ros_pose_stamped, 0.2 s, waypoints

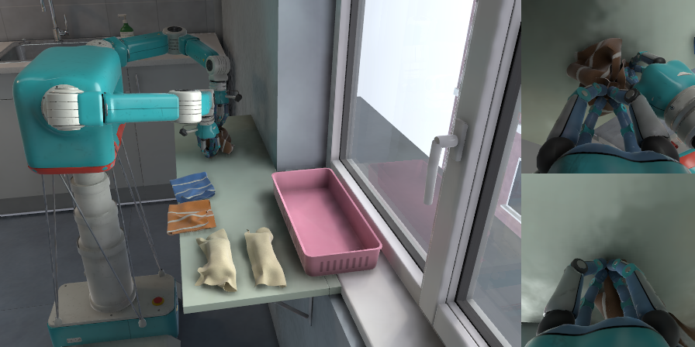R 412 106 15, 2 6 -100, 47 88 7, 9, tips 0 -12 123, 7 0 125, 0 10 124, -10 0 123. L 449 169 104, -8 -15 -99, 21 -97 13, 5, tips 0 7 124, 11 0 124, 0 -11 123, -11 0 124. Base. Camera 376 -1494 768, 12 88 -47, 99 -14 -1
right_pose: {position: {x: 0.4120, y: 0.1055, z: 0.0147}, orientation: {x: 0.241, y: 0.970, z: 0.034, w: 0.004}}
right_gripper: {position: 0.0085}
right_thumb: {thumb_x: 0.0000, thumb_y: -0.0118, thumb_z: 0.1232}
right_index: {index_x: 0.0071, index_y: 0.0000, index_z: 0.1247}
right_middle: {middle_x: 0.0000, middle_y: 0.0101, middle_z: 0.1242}
right_ring: {ring_x: -0.0105, ring_y: 0.0000, ring_z: 0.1227}
left_pose: {position: {x: 0.4495, y: 0.1694, z: 0.1043}, orientation: {x: 0.991, y: 0.101, z: -0.047, w: 0.069}}
left_gripper: {position: 0.0053}
left_thumb: {thumb_x: 0.0000, thumb_y: 0.0073, thumb_z: 0.1237}
left_index: {index_x: 0.0109, index_y: 0.0000, index_z: 0.1242}
left_middle: {middle_x: 0.0000, middle_y: -0.0115, middle_z: 0.1231}
left_ring: {ring_x: -0.0107, ring_y: 0.0000, ring_z: 0.1245}
base: {forward: 0.0000, left: 0.0000, turn_left: 0.000}

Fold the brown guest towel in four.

right_pose: {position: {x: 0.4115, y: 0.1042, z: 0.0088}, orientation: {x: 0.235, y: 0.971, z: 0.031, w: 0.006}}
right_gripper: {position: 0.0000}
right_thumb: {thumb_x: 0.0000, thumb_y: 0.0102, thumb_z: 0.1082}
right_index: {index_x: -0.0234, index_y: 0.0000, index_z: 0.0978}
right_middle: {middle_x: 0.0000, middle_y: -0.0234, middle_z: 0.0982}
right_ring: {ring_x: 0.0175, ring_y: 0.0000, ring_z: 0.1025}
left_pose: {position: {x: 0.4501, y: 0.1696, z: 0.1039}, orientation: {x: 0.991, y: 0.101, z: -0.047, w: 0.069}}
left_gripper: {position: 0.0000}
left_thumb: {thumb_x: 0.0000, thumb_y: -0.0171, thumb_z: 0.1066}
left_index: {index_x: -0.0232, index_y: 0.0000, index_z: 0.0977}
left_middle: {middle_x: 0.0000, middle_y: 0.0206, middle_z: 0.0989}
left_ring: {ring_x: 0.0232, ring_y: 0.0000, ring_z: 0.0976}
base: {forward: -0.0006, left: 0.0000, turn_left: 0.001}
